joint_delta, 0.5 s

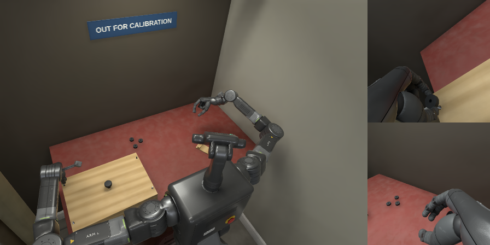R joints 70 67 -56 86 116 -59 7, 522 -293 1092, -10 64 -76, 96 25 9, 22, tips 15 28 125, 24 66 125, 6 66 126, -10 41 66, -21 39 60. L joints 74 85 -73 98 78 -54 18, 468 489 997, 0 -1 -100, -100 -4 0, 11, tips 15 -28 124, 15 -65 125, 7 -45 63, -10 -43 56, -22 -41 50. Torso joints 319. Base. Camera -318 369 2026, 59 -41 -69, -49 -87 9

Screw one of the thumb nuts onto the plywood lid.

R500500500500500500500499t500500499i500500500m500500499r500500499l501500499 L492513497500506517488489t500490498i501509498m500500500r500501500l501500500 B500500500
